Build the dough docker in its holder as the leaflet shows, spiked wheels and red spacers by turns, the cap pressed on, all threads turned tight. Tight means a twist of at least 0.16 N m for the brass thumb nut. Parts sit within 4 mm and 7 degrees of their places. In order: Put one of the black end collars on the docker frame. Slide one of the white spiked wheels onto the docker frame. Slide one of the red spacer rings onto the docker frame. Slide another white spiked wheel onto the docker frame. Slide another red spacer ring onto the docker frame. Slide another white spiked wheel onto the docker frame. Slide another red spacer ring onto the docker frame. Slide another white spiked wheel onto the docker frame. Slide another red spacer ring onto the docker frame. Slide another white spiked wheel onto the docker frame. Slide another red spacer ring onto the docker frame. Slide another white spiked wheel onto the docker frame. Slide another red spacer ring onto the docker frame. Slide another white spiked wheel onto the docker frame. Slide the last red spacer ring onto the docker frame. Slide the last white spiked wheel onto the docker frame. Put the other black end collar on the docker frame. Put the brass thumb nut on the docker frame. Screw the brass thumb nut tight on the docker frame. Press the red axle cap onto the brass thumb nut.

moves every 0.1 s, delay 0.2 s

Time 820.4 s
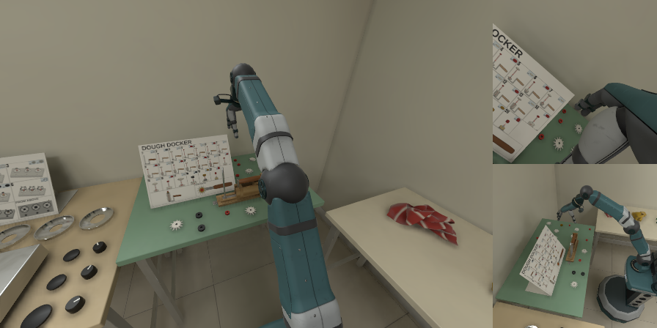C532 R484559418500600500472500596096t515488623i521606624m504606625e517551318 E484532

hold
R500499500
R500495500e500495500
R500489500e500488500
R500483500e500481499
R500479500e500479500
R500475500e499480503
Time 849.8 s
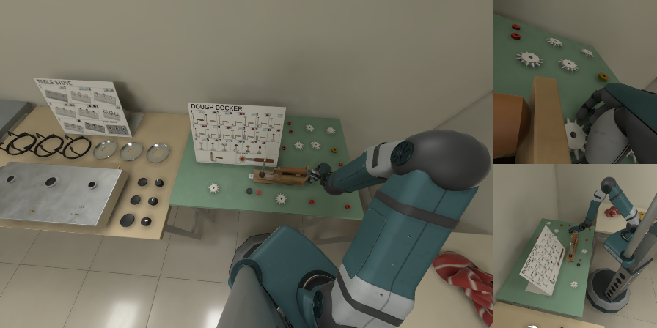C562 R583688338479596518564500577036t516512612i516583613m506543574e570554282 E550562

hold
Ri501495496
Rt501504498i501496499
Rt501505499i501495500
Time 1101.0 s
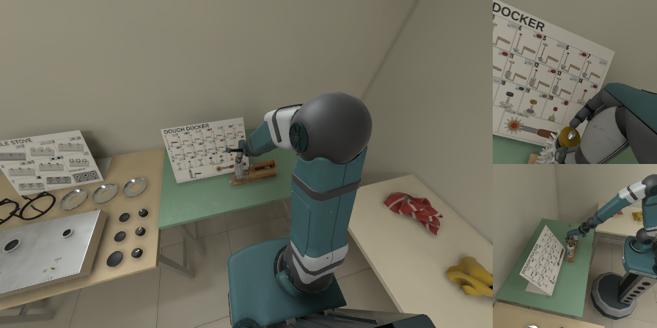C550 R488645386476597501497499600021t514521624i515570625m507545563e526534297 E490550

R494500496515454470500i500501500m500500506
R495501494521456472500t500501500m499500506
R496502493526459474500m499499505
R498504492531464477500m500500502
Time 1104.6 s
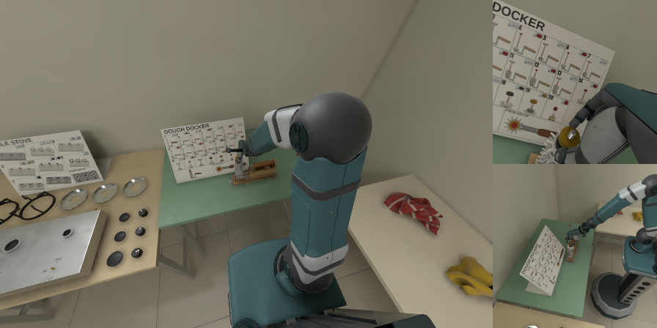C550 R488645386482598500489498599022t514520624i515569625m506545564e525534298 E490550

R494500495515454470500t501501500i500501500m500500506
R495501494521456472500m500500502
R497502493526459474500m500500502
R498504493531463477500m500500502
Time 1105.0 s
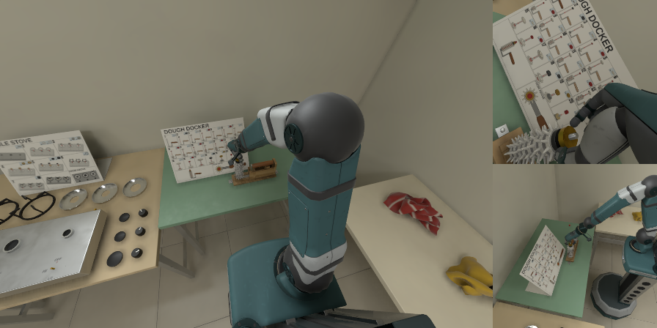C550 R487645385520595522431499572021t515521624i515572626m506543571e524534297 E490550

R499505493534469480500t500505500i500495500m500500503
R500505494531478485500
R500503495522487490500t500499500i500494500
R500501499505497498500t500498500i500494500
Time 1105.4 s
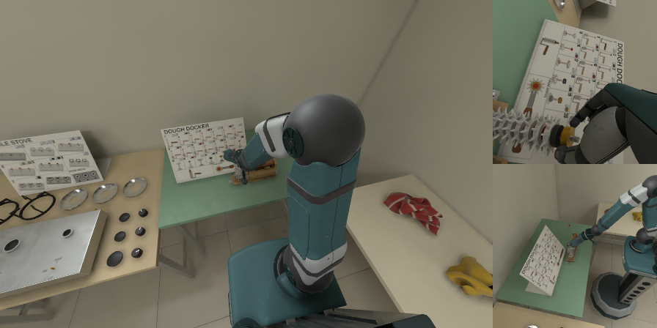C550 R487646385526571566407499537018t515523624i515569626m506543574e523534296 E490550

R500498503488507505500i500494500
R500496506474517512500i500494500
R500495506467525517500t500505499i500496498m500500499
R501496507467533522500t501511498i502491497m500500497
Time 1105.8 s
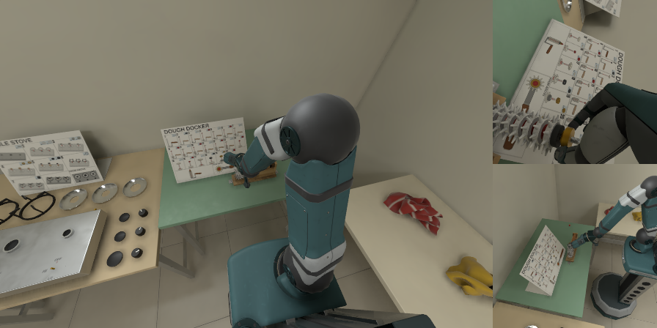C550 R487646385526571566407499537017t515522624i515564626m506543574e523534297 E490550

R503497507470539524500t502517496i503486495
R504497506475543527500t502517496i502486495m500500497
R505498504481545529500t503517496i502485495m500500497
R506499503487546531500m500500497
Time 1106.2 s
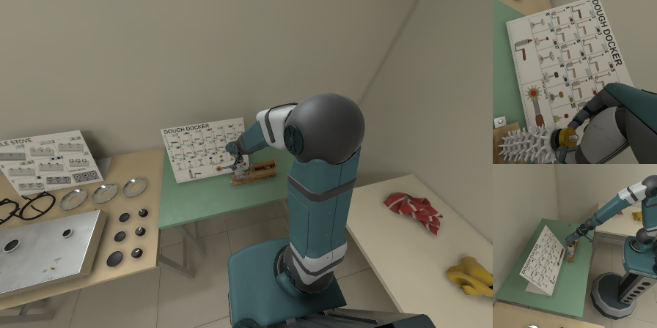C550 R487646385514598511443499582014t514523624i516562625m507543571e524534297 E490550

R507500501492545532500m500500497
R507501499498543535500i502486495m500500497
R507502497503540537500
R507503496508535538500m500500497
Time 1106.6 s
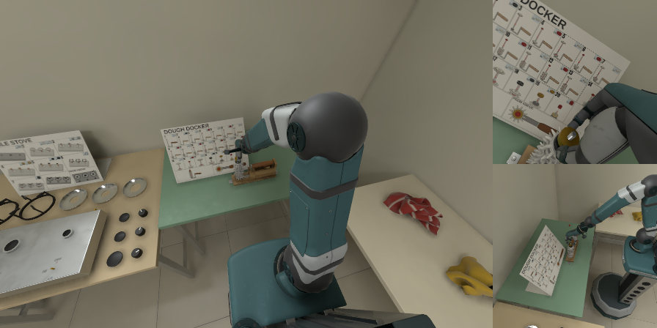C550 R488646386470595502504499600014t514523624i516562625m507543568e526534297 E490550

R506504495511529538500
R505504496512521532500
R504503496511513524500m500501498
R502501498508506513500
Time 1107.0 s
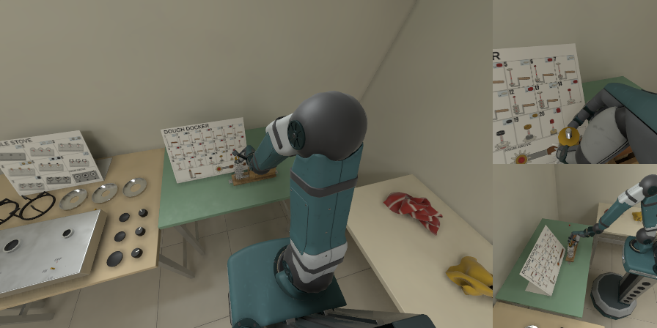C550 R489646385434568533545500589014t514524624i516563625m507544565e525536301 E490550

R501500499504502505500
hold
R500499499t505516497m500501499
R499499500499499499500t504512498i501488497
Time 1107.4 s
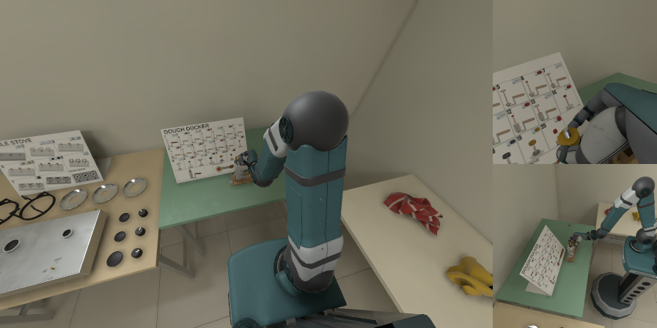C550 R489646385429557541550500587014t514524624i516563625m507545563e524538305 E490550

R499498501496496492500t501504499i500496499m500499500
R498497502492492484500t499499500i500501500m500499501
R497496503489485473500t499496500i500502500
R495495504487476465500t500495500i501503500
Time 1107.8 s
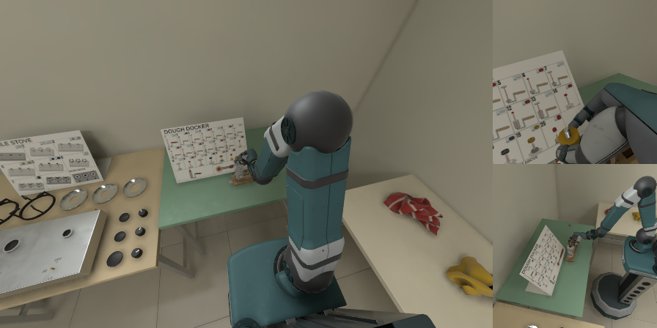C550 R489646385434567534545499589016t514524624i515565626m507544563e525536302 E490550

R494495504490469461500t500496500
R494496503494463462500t500500499
R494498501499459464500t500502500i500504500m500500503
R493499500504456466500t501502501m500500506
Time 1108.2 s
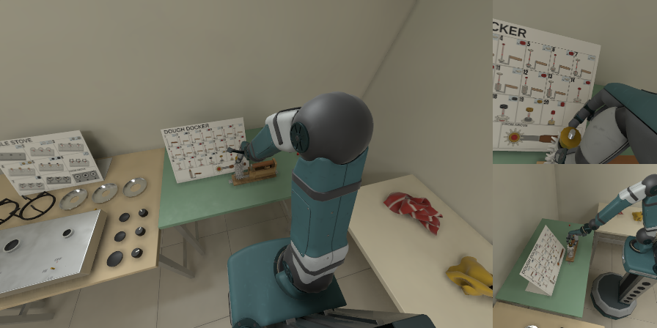C550 R488645386470595503505498600021t514520624i516567626m507544563e526534297 E490550

R494500498510454468500t501501501i499503500m500499507
R494501496515454470500m499500506
R495501494521455472500m499500505
R496502493526458474500m500500502
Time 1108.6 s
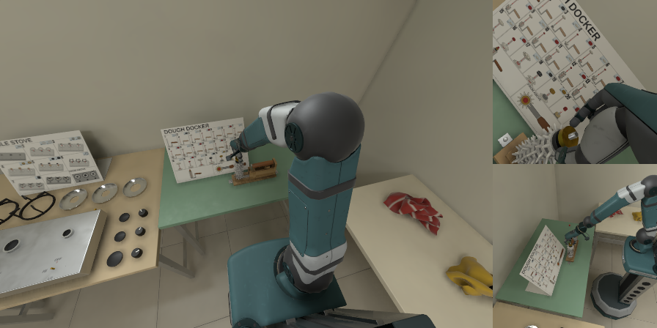C550 R488646386509599507450499587021t514521625i515571626m507544570e525534298 E490550

R498504492532463477500m500500502
R499505493534469480500t501506500i500494500
R500504494531478485500
R500503496522487491500t500501500i500494500
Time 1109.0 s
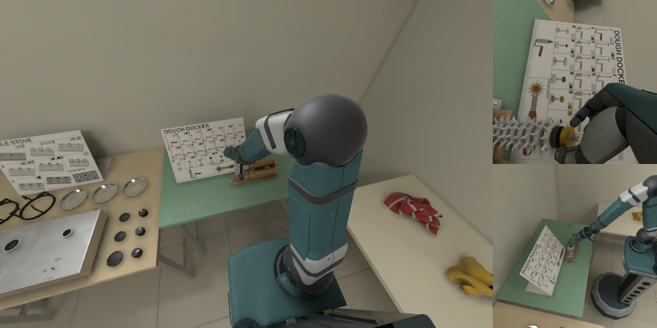C550 R487646385526575560409499541019t515523625i515570626m506543574e523534296 E490550

R500501499505497498500i500494500
R500498503488506505500i500493500
R500496505474517512500t500506499i500496499
R501496507467525517500t501513497i501492497m500500498
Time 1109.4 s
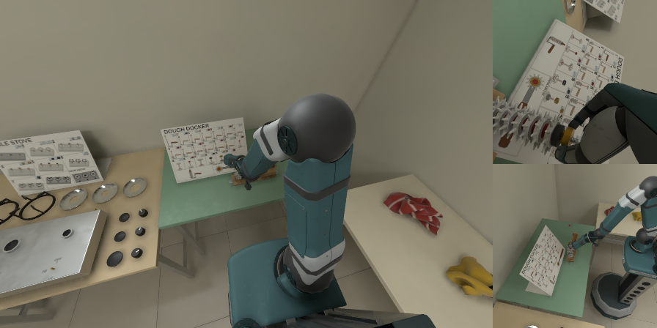C550 R487646384525564573405500532016t515523625i515565626m506544574e522535298 E490550

R502496508466533522500t502519495i502487495m500500497
R502496507470539524500t503519495i503485495m500500497
R503497506476543527500i503484495m500500497
R505498504481545529500m500500497
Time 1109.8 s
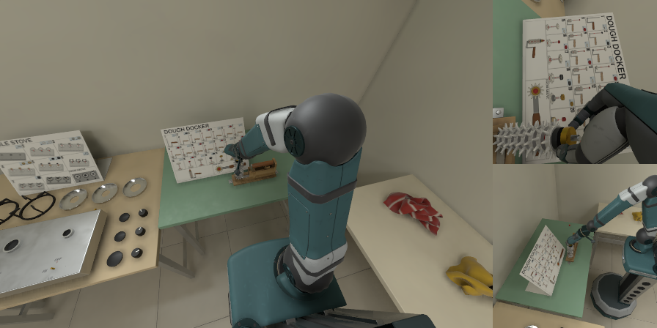C550 R487646385521595522430499572013t514525624i515564625m506544572e524534297 E490550

R506499502487546531500m500500497
R507500501492546532500
R507501499498543535500t504517496m500500497
R507502498502541537500
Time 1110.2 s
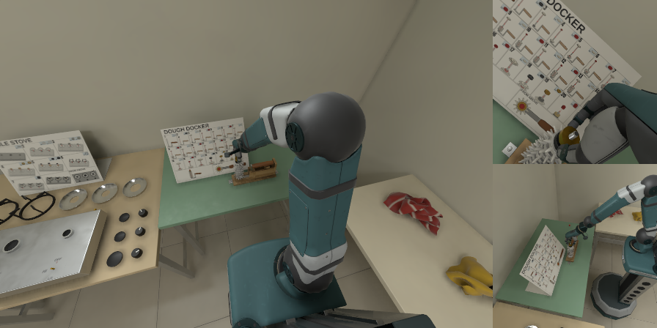C550 R488646385483598499488499599013t513526624i516564626m506544568e525534297 E490550

R507503496508535538500m500500497
R506504495512529538500
R505504495513520532500m500501497
R504503496511513524500
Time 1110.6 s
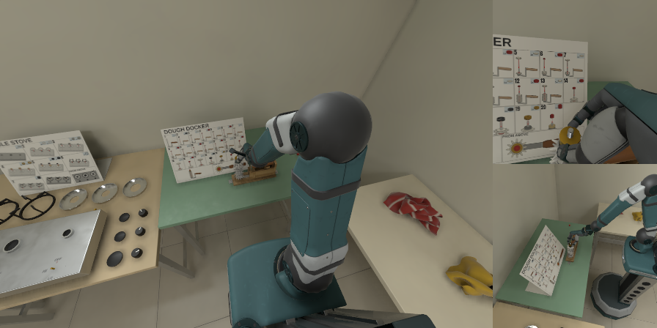C550 R488646385440576526539499592013t514526624i516564626m506544565e526535299 E490550

R502502498507506513500
R501500499503502505500
hold
hold
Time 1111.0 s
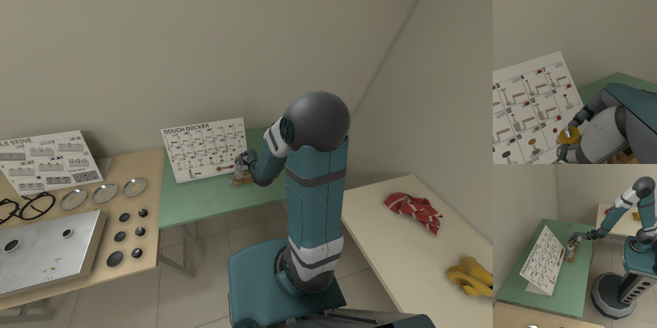C550 R489646385429558540550500587014t514526624i516564626m506545563e524537305 E490550

R499498501496496492500t504513497i501488496
R498497502492492483500t501504499i500496499
R496496503489484473500t499499500i500501500
R495495504488477466500t500497500i501503500
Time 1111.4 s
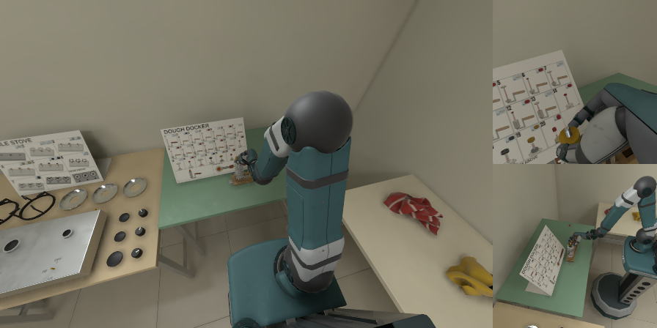C550 R489646385434567534545500589014t515526624i515565626m506545563e525536301 E490550

R494496504490469462500t500495500i501504500
R494496503494463462500t500494500i500506500m500499505
R494498502499458463500t500498500i499504500m500499506
R494499500504455466500m500500506
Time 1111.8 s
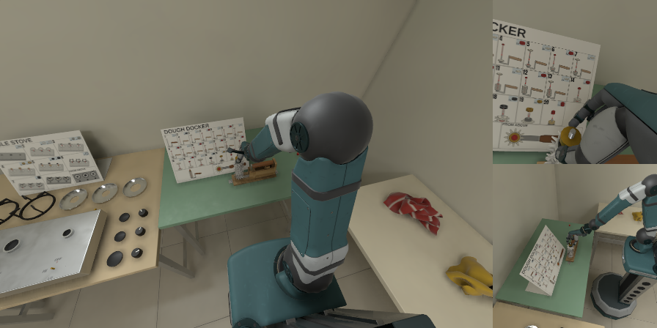C550 R488646386464593506512498599020t514522624i516569626m506545563e526534297 E490550

R494500498510454468500t501502500m500500506
R494500496515454470500m500500505
R495501494521456473500m500500502
R496502493526458474500m500500502
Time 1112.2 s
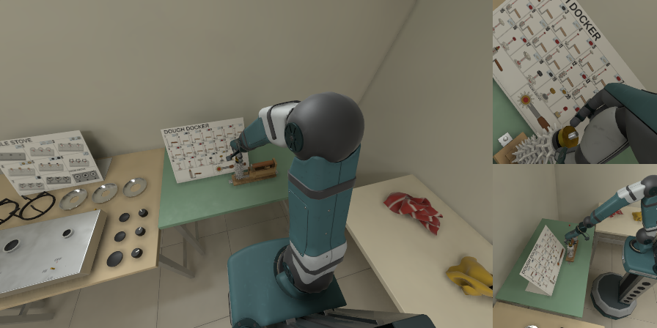C550 R488646386514598511443499582021t515521624i515572626m506544572e524534298 E490550

R498504492532463477500
R499505493534470480500t500505500i500494500
R500505494530478485500
R500503496522487490500t500499500i500493500
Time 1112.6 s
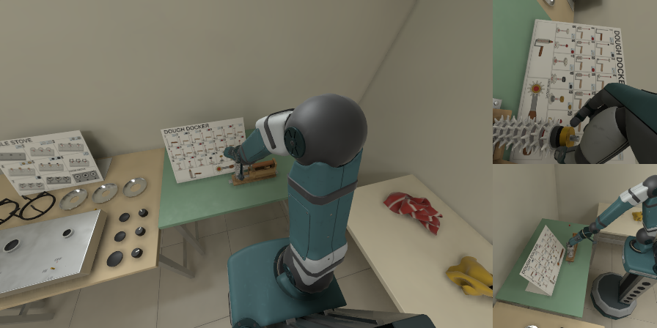C550 R487646385526575560409499541020t515523624i515571626m506544574e523534296 E490550

R500500500505497498500t500498500i500493500
R500498503488507505500i500493500
R500496505474517512500t500505499i500496498
R501496506467525517500t501512498i502492497m500500498
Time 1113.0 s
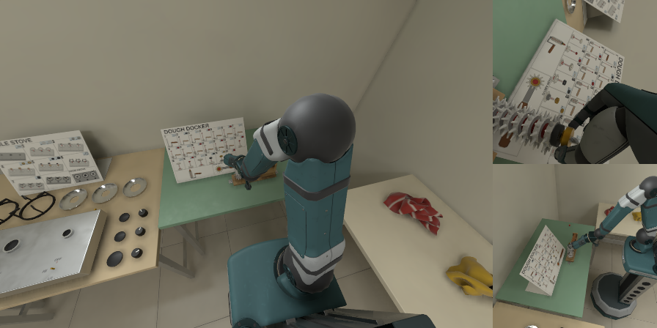C550 R487646384525564573405500533017t515522625i515564626m506544574e522535298 E490550

R502496507467533522500t501518496i502487495m500500497
R502496507471539524500t502518496i502485495m500500497
R503497506476543527500m500500497
R505498505481545529500m500500497
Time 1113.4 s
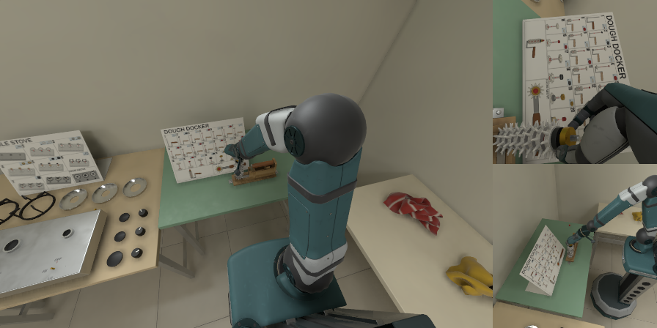C550 R487646385523593528425498566014t514524624i515563625m506544572e524534296 E490550

R506499503487545530500t503517496m500500497
R507500501492545532500t504517496m500500497
R507501499498544535500
R507502497502541537500m500500497
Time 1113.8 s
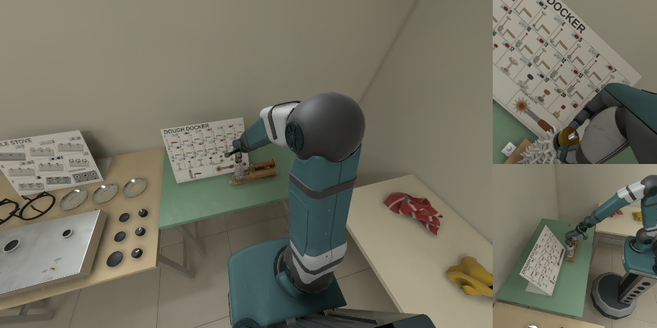C550 R488646386489599499480499598014t513524624i515563625m507544568e525534298 E490550

R507503495508535538500
R506504495512529538500m500500497
R505504495513520532500
R503503496511513524500
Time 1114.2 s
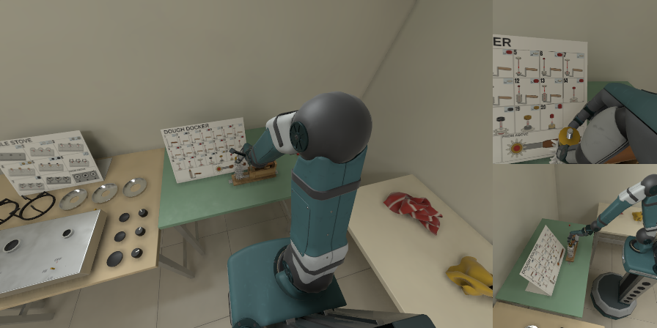C550 R488646385444580521535499594014t514525624i515563625m507544565e526534297 E490550

R502502498507506513500
R501501499503502505500
Rt506516496m500501499
hold
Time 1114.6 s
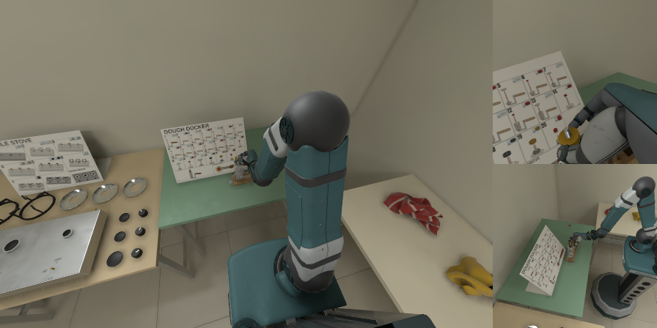C550 R489646385429558540549500587014t513525624i515563625m507544563e524537305 E490550

R501499500500500499500t504512498i502488497
R500498501497497494500t501504499i501496499m500499500
R499497502493494486500t499499500i500501500m500499501
R498496503490488477500t500496500i500502500
R497495504488481470500t500494500i500504500
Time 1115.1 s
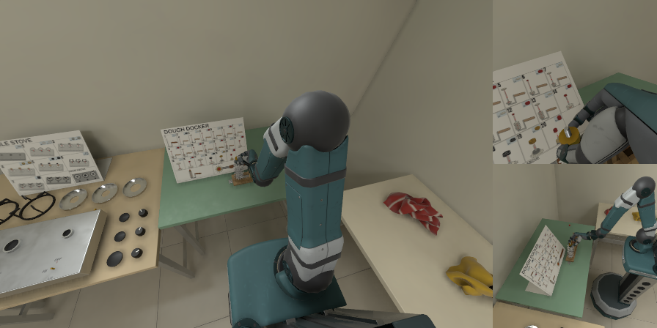C550 R489646385431563537547500588015t513525624i515565626m507545563e525536302 E490550

R496494504489475467500t501493500i500508499m500499505
R495494504492470466500t501498500i500506499m500500506
R495496502497467468500m500500506
R494497501500464470500t501502500i500501500m499500506
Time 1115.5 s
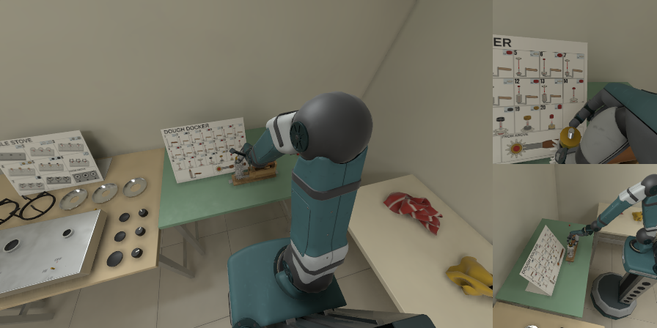C550 R488645386458590510520499598024t514519624i515571625m507543566e526534297 E490550

R494498500504462471500
R495498499508461473500m500500503
R495499497511462476500
R495499496513465478500
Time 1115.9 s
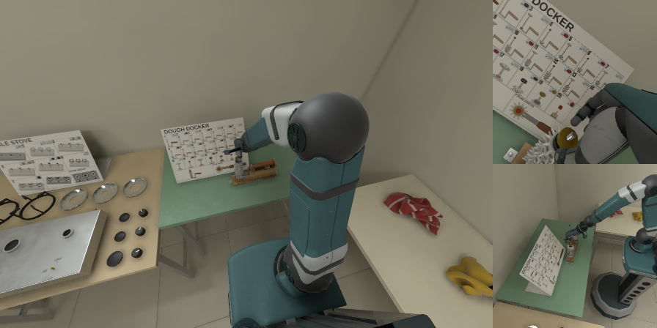C550 R488645386493600499474499597023t515520624i515574625m506543573e525534297 E490550

R497500496513472483500
R498500497511480488500
R499501498506489494500
R499500499
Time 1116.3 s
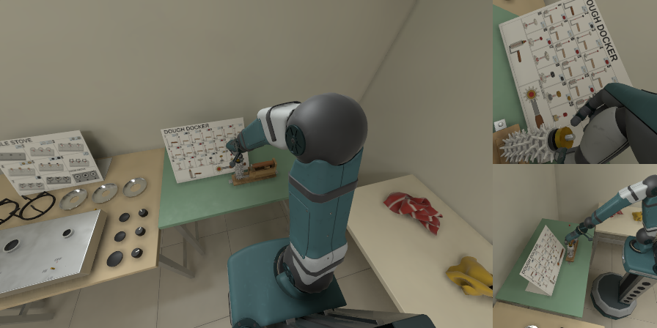C550 R488644385522595522429500571023t515520624i515574625m507543574e524534296 E490550

hold
R500500500500500500500
hold
hold
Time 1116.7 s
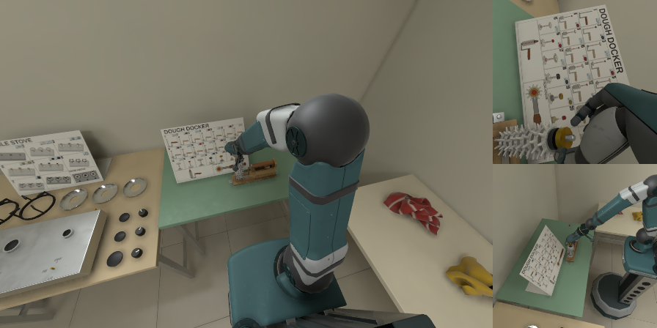C550 R487644385524593527425500566023t515520624i515574625m507543574e524534295 E490550

hold
Rt500496501i501505502m499500505
Rt500487502i503515502m499502521
Rt500476501i506524501m498522542
Rt501474498i505522498m500556543
Rt501481497i506516497m501554527
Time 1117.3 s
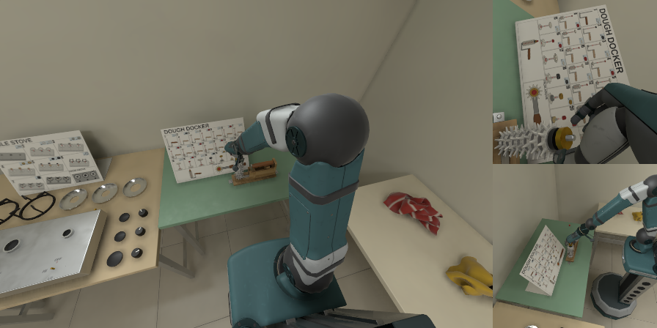C550 R487644385524593527425500566037t515512626i517585627m506543589e524534295 E490550

Rm502537508
Rt500496499m501517500
hold
Rt500505501i500494500m500494499
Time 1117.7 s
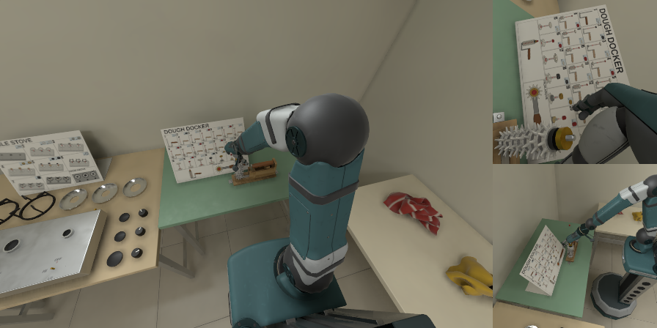C550 R487644385524593527425500566096t515489623i524604625m506601626e524534295 E490550

Rt500511502i500488501m500489500
Rt500515501i500487500m500488500
Rt500512500i500488500m500488500
Rt500509500i500488500m500488500
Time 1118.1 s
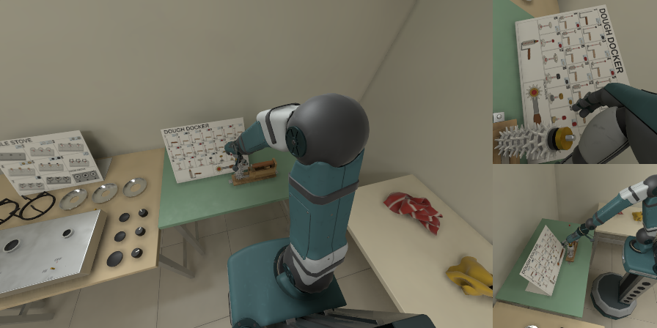C550 R487644385524593527425500566085t516496625i524595626m506597625e524534295 E490550

Rt500511500i500488500m500488500
Rt500511500i500488500m500488500
Rt500510500i500495500m500489500
Rt500508500i500495500m500495500
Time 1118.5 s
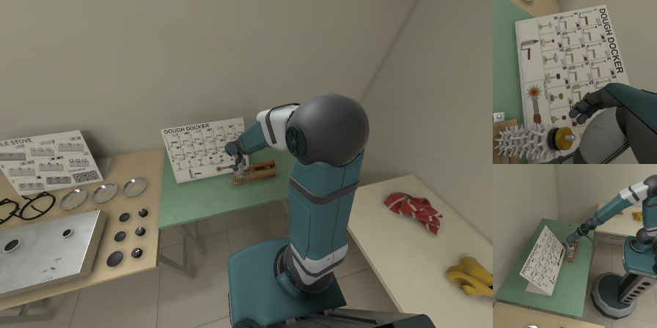C550 R487644385524593527425500566059t515508625i524582625m506583625e524534295 E490550

Rt500502500m500497500
Rt500503500
Rt500506499i500497500m500496499
Rt500501500i500499500m500499500
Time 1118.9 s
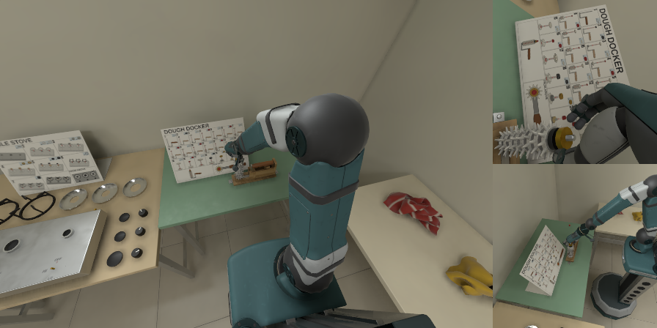C550 R487644385524593527425500566040t516519625i524573625m506573625e524534295 E490550

R500504500t499500500
R499507500t500504500i500495500m500496500
R499506501
Rt500506500i500495500m500495500
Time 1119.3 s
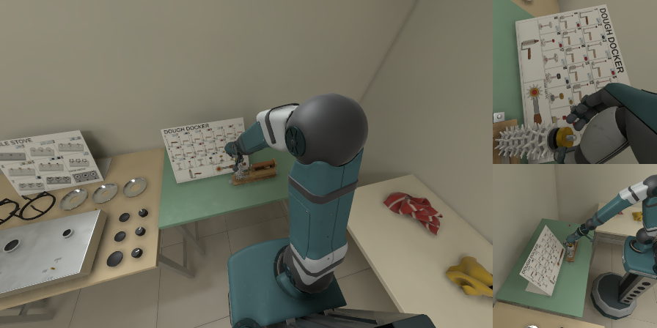C550 R487645385524593527425500566034t515522625i524571626m506571625e524534296 E490550

R500500500t500499500i500495500m500496500
Ri500495500m500496500
Ri500494500m500495500
Ri500494500m500495500
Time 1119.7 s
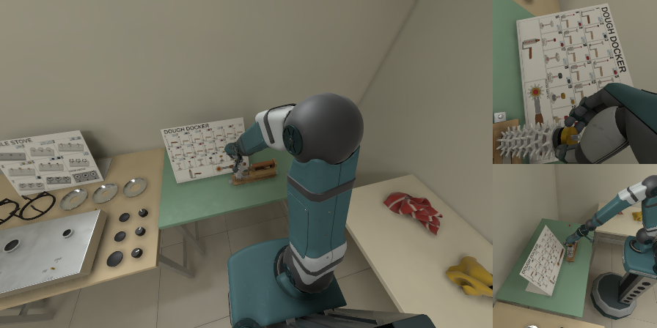C550 R487646385524593527425500566026t515523625i524564626m506565625e524534297 E490550

Ri500496500m501500500
Rt501514497i499496498m500497498
Rt502526493i498491496m500492496
R500500500499501500500t503533489i497487494m499487494
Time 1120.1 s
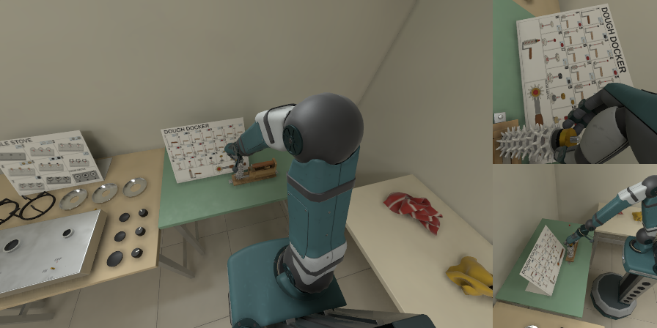C550 R487646385524593527425500566025t515521625i524560626m506563625e524534297 E490550

R500499501497505503500t502530490i497486494
R501499502494510506500i497485495m499485494
R502499503492516510500i498485495
R503499503490521513500t504530490
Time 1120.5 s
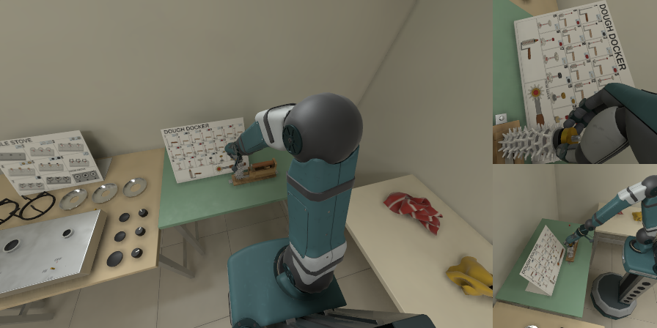C550 R487646385521595522429500571021t514525624i523560625m506563625e524534297 E490550

R503499503489525515500
R504499503490527517500t508530490
R505499503492528518500
R506499502494528518500
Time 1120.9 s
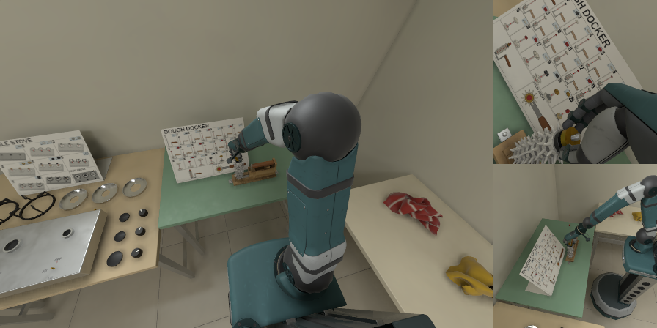C550 R487646386505600503457500590020t510526624i524558625m506563625e524535299 E490550

R506500501496526518500t511530489
R506500500497525518500
R505500500498520515500t514530490m499484493
R504500500500514511500t512522494i497490496m499487495
